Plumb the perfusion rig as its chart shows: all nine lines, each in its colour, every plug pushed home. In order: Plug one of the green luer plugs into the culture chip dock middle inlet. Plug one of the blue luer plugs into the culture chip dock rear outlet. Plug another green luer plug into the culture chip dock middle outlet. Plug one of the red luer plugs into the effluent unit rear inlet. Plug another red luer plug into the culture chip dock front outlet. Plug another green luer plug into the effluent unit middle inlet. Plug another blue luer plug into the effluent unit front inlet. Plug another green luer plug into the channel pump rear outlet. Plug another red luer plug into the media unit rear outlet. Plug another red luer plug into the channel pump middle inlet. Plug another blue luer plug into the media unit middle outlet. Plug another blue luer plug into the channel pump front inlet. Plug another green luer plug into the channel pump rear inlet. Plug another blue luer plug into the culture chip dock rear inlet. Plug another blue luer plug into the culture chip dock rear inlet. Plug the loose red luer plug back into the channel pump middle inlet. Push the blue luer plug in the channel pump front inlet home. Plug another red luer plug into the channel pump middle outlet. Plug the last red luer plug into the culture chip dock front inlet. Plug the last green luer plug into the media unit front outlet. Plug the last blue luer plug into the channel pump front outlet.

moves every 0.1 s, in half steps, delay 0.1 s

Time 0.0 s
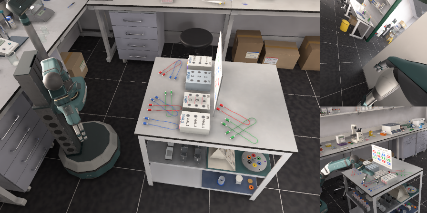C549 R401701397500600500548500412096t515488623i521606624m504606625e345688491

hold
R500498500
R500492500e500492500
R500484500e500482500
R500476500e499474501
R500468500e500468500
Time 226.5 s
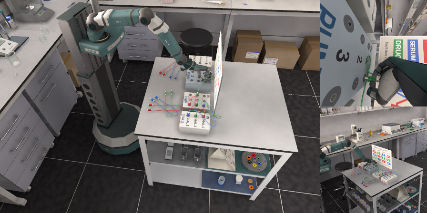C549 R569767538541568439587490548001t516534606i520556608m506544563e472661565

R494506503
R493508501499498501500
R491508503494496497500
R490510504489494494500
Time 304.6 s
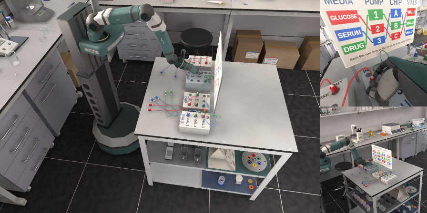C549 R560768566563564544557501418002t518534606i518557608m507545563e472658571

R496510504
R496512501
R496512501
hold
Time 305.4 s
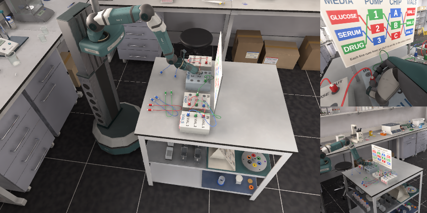C549 R560769566563563544557500418002t518534606i518557608m507545563e472658571

R496520504
R496522504
R496522504
R496518504
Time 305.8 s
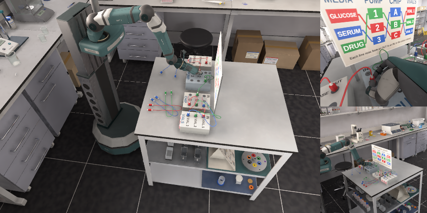C549 R559770566563563544557500418002t519534606i518557608m507545563e472659571

R496514504
hold
R497508503
R497502503
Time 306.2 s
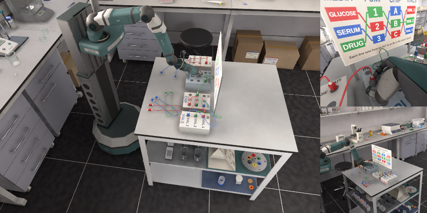C549 R559771566564563544557500418002t519534606i518557608m507545563e472660571

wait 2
Rt500515493i504483488
R497504503t500511495i503486491
Rt500504498i501495497
Rt500499500i500501500
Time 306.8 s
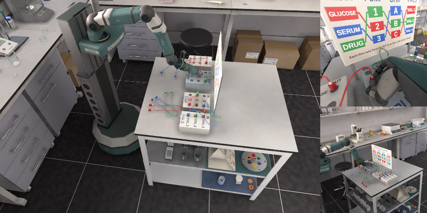C549 R559771566563563545557501418002t519535606i519557608m507545563e472659571

Rt500496501i499503500
Rt499494501i499505500
Rt499494501i499507499m500499505
R500500500t499498500m500498507
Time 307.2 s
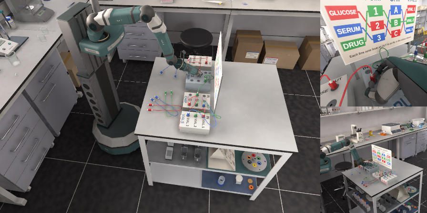C549 R559771566563564545557501418008t519530607i518562608m507545563e472660571

Ri500502500m500498507
Rm500500506
Ri500499500m500500504
Rm500500503
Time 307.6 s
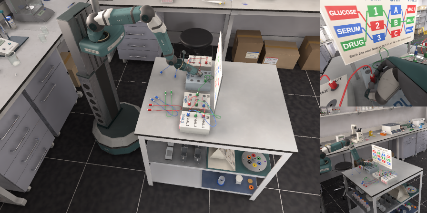C549 R559771566563564545557501418010t518529607i518565608m507543572e472660571

hold
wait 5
R496496496t498489501i498512500
R492490494500502500500t497483504i498516504
R485482490
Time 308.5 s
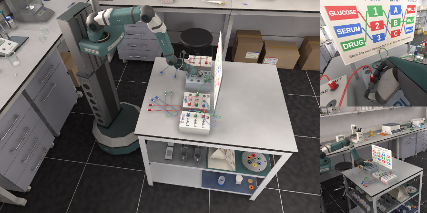C549 R559771566563564545557501418014t518527607i517568608m507543574e472659571

R479474487500504500500
R475468483
R475464483499504501500
R470456484496500504500
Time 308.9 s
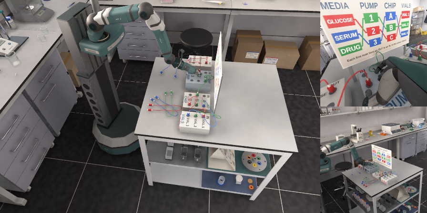C549 R554765563564564543555501417035t515513611i515581612m507543574e470651569

R465448487490496507500
R459444492481490513500
R453446501477484517500
R449454511476480518500
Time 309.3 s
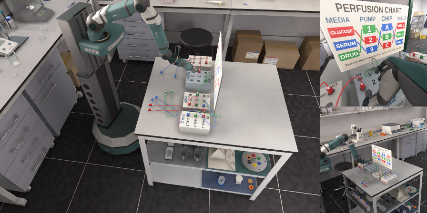C549 R547756560560570540558497418035t515512611i515581612m507543574e466641568

R446464519476478518500t501505496i501494496
R445476526476476518500t502512496i502488496
R446490530476474518500
R449506533477474517500t501510499
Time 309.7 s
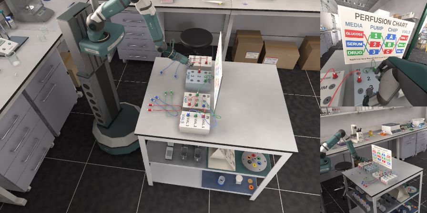C549 R536749563545583534569491429026t516518608i516575609m507543574e458628570

R452518533477474517500t500502500i500499500
R456528532477472517500t499499499i500496498m500500499
R461536532479472515500t500497500i500497500m500500501
R467546529480472517500t500502500m500500501
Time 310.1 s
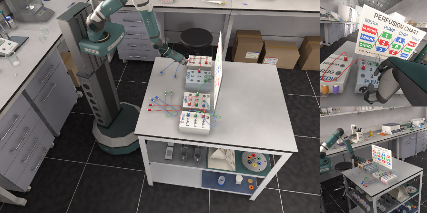C549 R523753569527593524584489448016t516524606i517567607m507543574e457625573

R474552525480472517500t501503500i500500501
R480558522480472514500t501506498i501494498m500500498
R483560520480472514500t501502500i500499500m500501500
R487562515480472514500t500503499i500497499m500500499
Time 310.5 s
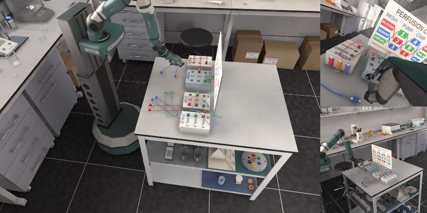C549 R518763573514598516593492465012t517527606i518565607m507543574e460629575

R493562513481472513500t500499501i500503501m500500501
R496562510483476511500
R496554507487480510500
R497540503491488506500
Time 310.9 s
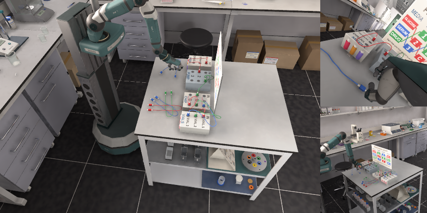C549 R516776575503600504599497484011t517528606i518566608m507543574e466638576

R499524501497494503500
R500510500499498501500
hold
R500500500
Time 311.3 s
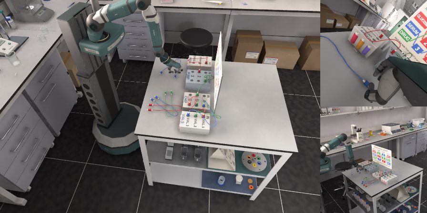C549 R515782576500600500600500490012t517528607i518566608m507543574e468643577

hold
R500502500
R500508500
R500516500
R501524501
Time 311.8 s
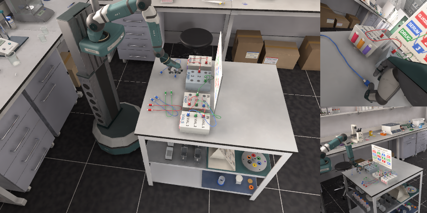C549 R515783576500600500600500490012t517528607i518566608m507543574e468644577

R501530501
R500528500
R500522500
R500516500
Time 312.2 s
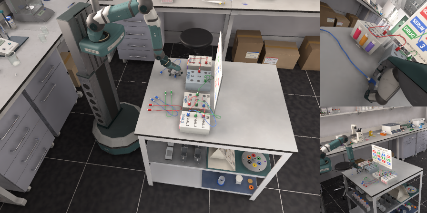C549 R516789576500600500600500491012t517528607i518566608m507543574e470649576

R500512500
hold
hold
Rt500505500i500495500
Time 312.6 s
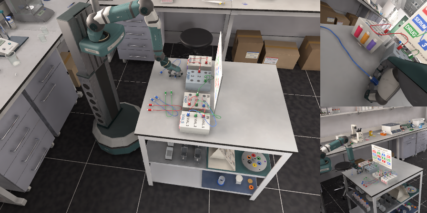C549 R516791576500600500600500491012t517528607i518566608m507543574e471652576

hold
Ri500495500
Rt500502500i500495500
Ri501495500
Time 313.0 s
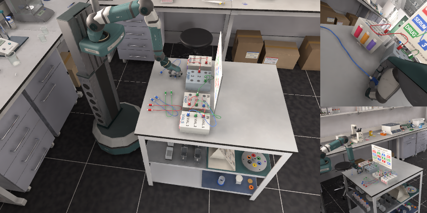C549 R516791576500600500600500491005t517532607i518561608m507543574e471652576

Rt500502500i501495500
hold
Rt500500499i500499499m500500499
Rm500500498
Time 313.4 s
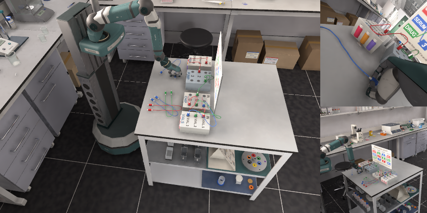C549 R516791576500600500600500490002t517533607i519557609m507543574e471651576

Rm500500497
Rt501502499i500498499
Rm500500498
hold
